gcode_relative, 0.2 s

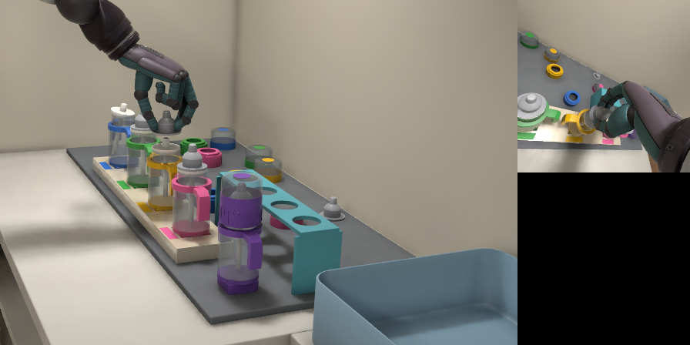R 545 -42 981, 9 -3 -100, 95 -29 10, 23, tips 15 26 124, 24 64 125, 6 64 125, -10 43 56, -22 42 51. Base. Camera 102 -1340 1315, 41 87 -29, 91 -41 4

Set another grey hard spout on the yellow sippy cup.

G91 G1 X-1.0 Y0.0 Z-6.5 A2.1 B2.0 C0.0 S7.6
